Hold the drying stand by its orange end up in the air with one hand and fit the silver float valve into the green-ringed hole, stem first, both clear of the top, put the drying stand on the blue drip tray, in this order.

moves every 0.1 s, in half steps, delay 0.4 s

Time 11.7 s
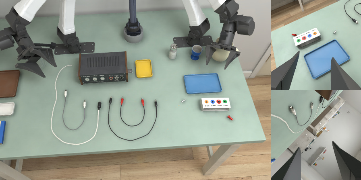C559 R410719399552534422574436522075 L583720407477563426417527549075

hold
L496498494500506496500
L489496486499514488500
L483492475496522480500
L479490469494530475500
L478490466493534471500
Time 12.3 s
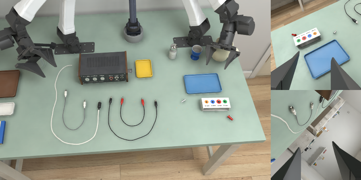C559 R410719399552534422574436522075 L582720407477563426417527549075

L477490468493536471500
L480492471493534471500
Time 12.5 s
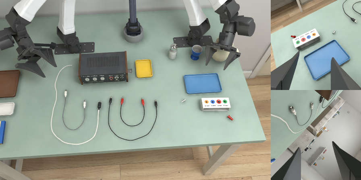C559 R410719399552534422574436522075 L581720405475564427421530553075

L481496474493534471496
L482500477492534470500
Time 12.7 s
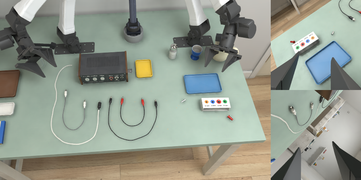C559 R410719399552534422574436522075 L580719403474564428427535558075

L484504482491534472496
L487508485491536472500
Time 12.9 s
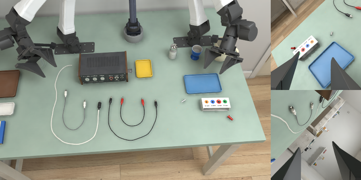C559 R410719399552534422574436522075 L577718400472565430437543565075

L490510489491536472497
L491512491491536472500
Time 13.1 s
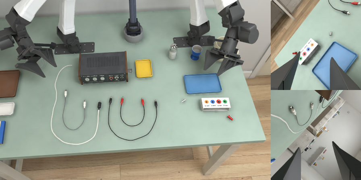C559 R410719399552534422574436522075 L575717397470567432452550572071

L490514493493536473496
L490514493493536473500
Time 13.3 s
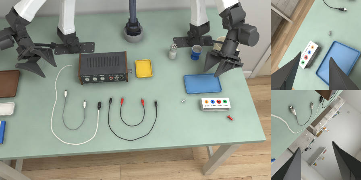C559 R410719399552534422574436522075 L573718395468568434465556575067

L489514495492536474497
L491514496490536474500
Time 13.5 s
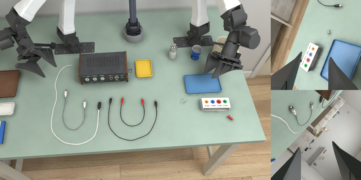C559 R410719399552534422574436522075 L573718394467569435475560576064

L491514496491536476497
L491514496491536476500
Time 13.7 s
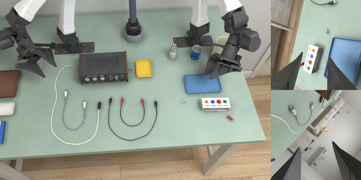C559 R410719399552534422574436522075 L571720393465570438493564577060

L489514495491536476496
L488514497489536475500
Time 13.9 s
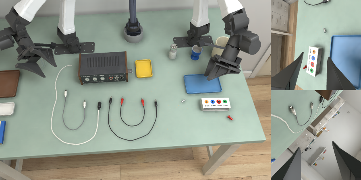C559 R410719399552534422574436522075 L571721393464571440504566575057

L488514497489538475497
L488514497491538476500
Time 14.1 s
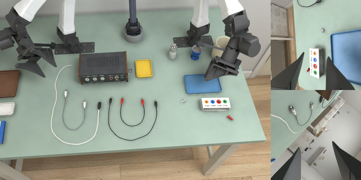C559 R410719399552534422574436522075 L570722392463572441518567572054

L491514496490538478497
L491514496490538478500
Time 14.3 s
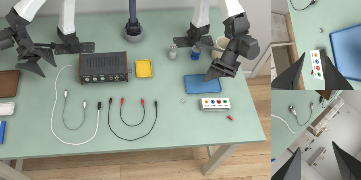C559 R410719399552534422574436522075 L568723392462573444534568565050

L492514494488538477496
L490512493488536477500
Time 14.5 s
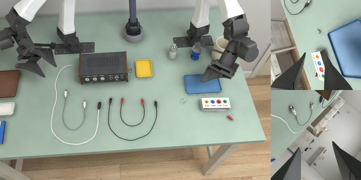C559 R410719399552534422574436522075 L567725391461574446547567558047

L489512495490538478497
L491512496489538480500
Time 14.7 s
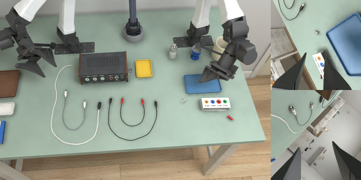C559 R410719399552534422574436522075 L566726391459575448558565549044

L491514496489538480497
L491514496488538479500
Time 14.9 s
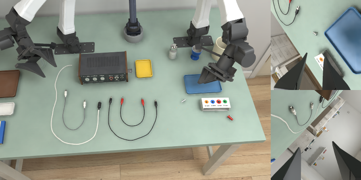C559 R410719399552534422574436522075 L566727390459576450566563541040

L490514498488538479496
L490514498489540480500
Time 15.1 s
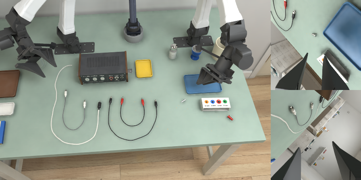C559 R410719399552534422574436522075 L564728389458578453576558528037

L493514497489540482497
L494512495489538482500
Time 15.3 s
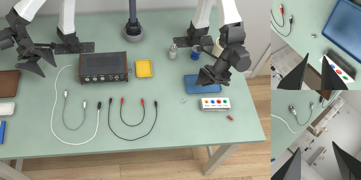C559 R410719399552534422574436522075 L563729389457578455582554516034

L491512496489538482500
L491512496489540482500
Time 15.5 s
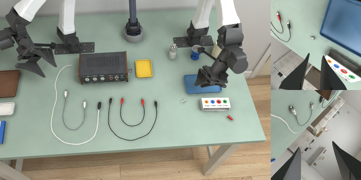C559 R410719399552534422574436522075 L562730389457579456586550506030

L491514496489540482500
L491514496488540483500
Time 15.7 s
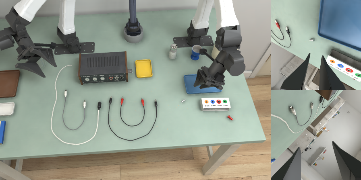C559 R410719399552534422574436522075 L561731388456580459589544490027

L490512498488540483500
L490512498488540483500
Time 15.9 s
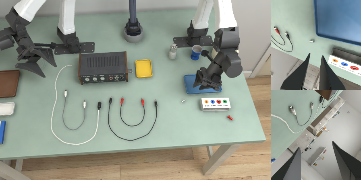C559 R410719399552534422574436522075 L560732387456581461590538477027

L491512496488540483500
L491514496488540483500
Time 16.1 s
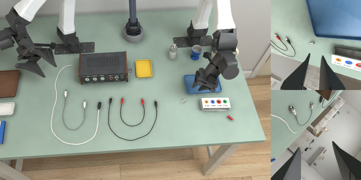C559 R410719399552534422574436522075 L560733387456582463589533468027

L491514496488540483500
L491514496487540485500
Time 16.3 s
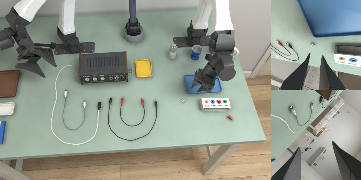C559 R410719399552534422574436522075 L558735387455583466584526452027

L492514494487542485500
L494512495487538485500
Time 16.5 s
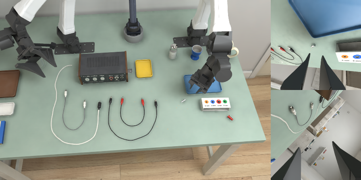C559 R410719399552534422574436522075 L557736386455584468578519441027

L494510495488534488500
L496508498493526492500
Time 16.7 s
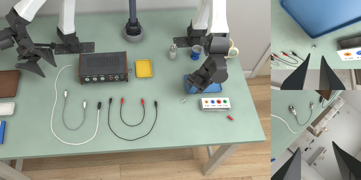C559 R410719399552534422574436522075 L557737386456585471571513431027

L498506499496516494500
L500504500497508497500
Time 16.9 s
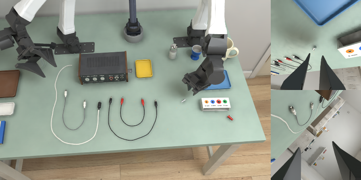C559 R410719399552534422574436522075 L556738385456585473561507421027

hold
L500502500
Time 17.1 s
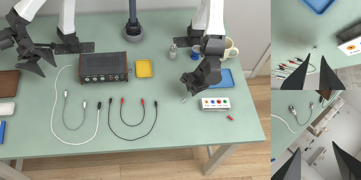C559 R410719399552534422574436522075 L555739385456586474555503417027

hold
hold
